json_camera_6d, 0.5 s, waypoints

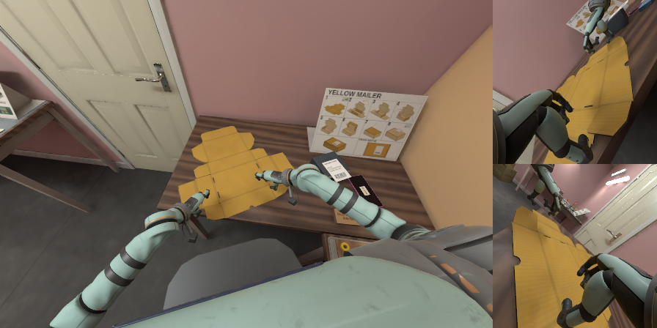R 75 83 681, -22 46 86, -83 -55 9, 29, tips 13 10 91, 13 68 91, 5 36 63. L -162 156 632, 9 38 92, -39 86 -32, 30, tips 13 -10 91, 13 -68 91, 5 -37 63. Base. Head -14 52. Camera 1454, 1 -58 -81
{"right": {"position": [0.075, 0.083, 0.681], "rotation": [-0.508, 0.697, -0.505, -0.834, -0.545, 0.086], "gripper": 0.029, "thumb": [0.013, 0.010, 0.091], "index": [0.013, 0.068, 0.091], "middle": [0.005, 0.036, 0.063]}, "left": {"position": [-0.162, 0.156, 0.632], "rotation": [0.918, 0.329, -0.223, -0.387, 0.864, -0.321], "gripper": 0.030, "thumb": [0.013, -0.010, 0.091], "index": [0.013, -0.068, 0.091], "middle": [0.005, -0.037, 0.063]}, "base": [0.000, 0.000, 0.000], "head": [-0.244, 0.908]}

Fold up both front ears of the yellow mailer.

{"right": {"position": [0.166, 0.062, 0.730], "rotation": [-0.387, 0.745, -0.544, -0.891, -0.454, 0.012], "gripper": 0.029, "thumb": [0.013, 0.010, 0.090], "index": [0.013, 0.069, 0.091], "middle": [0.005, 0.036, 0.062]}, "left": {"position": [-0.173, 0.179, 0.657], "rotation": [0.915, 0.332, -0.227, -0.393, 0.862, -0.322], "gripper": 0.029, "thumb": [0.013, -0.010, 0.091], "index": [0.013, -0.068, 0.092], "middle": [0.005, -0.037, 0.062]}, "base": [0.000, 0.000, 0.000], "head": [-0.243, 0.908]}
